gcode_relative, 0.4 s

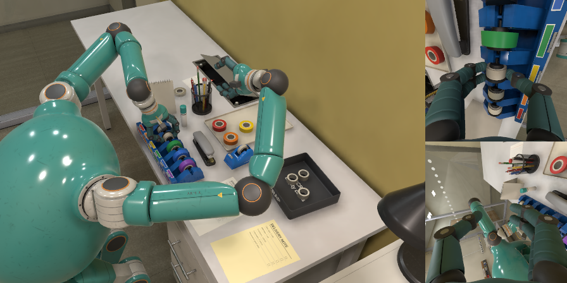R 542 -22 313, -10 91 -39, 3 -39 -92, 48, tips 0 -33 145, 12 32 146, -12 32 146. L 396 94 56, 33 -2 -94, -94 7 -33, 31, tips 0 24 145, 12 -23 147, -12 -25 147. Base. Camera -22 -874 985, 39 62 -68, 85 -53 0

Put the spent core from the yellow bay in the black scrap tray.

T1 G91 G1 X0.0 Y0.0 Z0.0 A0.0 B0.0 C0.0 S48.5
T2 G91 G1 X9.1 Y-3.0 Z47.9 A-4.8 B1.7 C9.9 S15.9
